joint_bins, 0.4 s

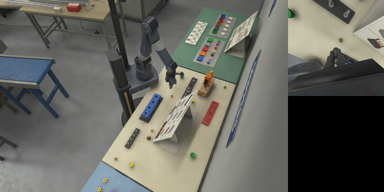R joints 60 20 123 0 37 -54, 199 -237 126, 0 0 -100, -10 -99 0, 11. Torso joints 577. Base. Camera -300 -1100 1356, 17 57 -81, 92 -39 -9

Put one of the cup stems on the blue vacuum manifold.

182 115 144 128 124 20 0 128 128 128 128
